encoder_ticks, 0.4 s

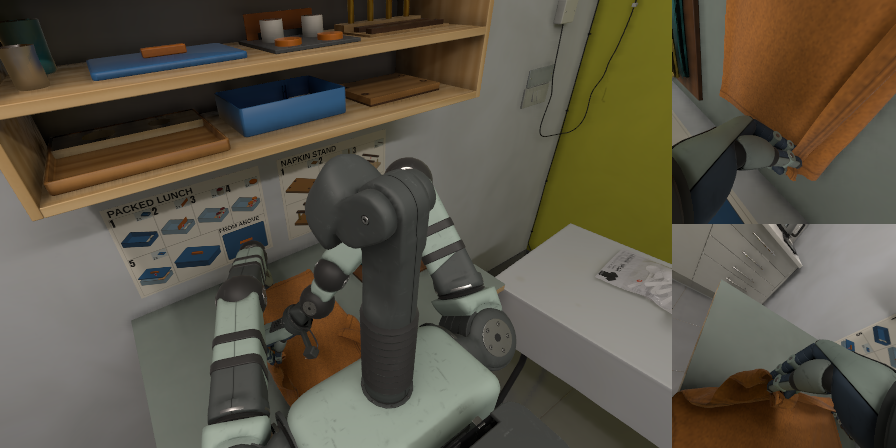R joints 137 8 55 131 23 16 -26, 362 63 103, 3 6 -100, 60 80 6, 0, tips 13 32 106, 18 45 106, 4 43 107, -11 38 103. L joints 106 -21 9 41 8 -40 -85, 672 12 33, 42 52 -75, -8 84 54, 0, tips 14 -32 106, 21 -44 106, 5 -43 108, -10 -38 102. Torso joints 665. Base. Camera -167 189 800, 72 -42 -55, -53 -84 -6
3612,2142,2676,3534,2313,2226,1756,0,13,32,106,18,45,106,4,43,107,-11,38,103,3259,1809,2150,2518,2140,1589,1080,0,14,-32,106,21,-44,106,5,-43,108,-10,-38,102,665,0,0,2048

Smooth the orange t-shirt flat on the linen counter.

3566,2087,2686,3495,2283,2276,1723,0,15,56,99,17,35,103,4,35,103,-11,39,102,3258,1809,2150,2517,2140,1589,1079,0,15,-57,98,17,-32,101,4,-33,103,-10,-38,103,665,0,0,2048
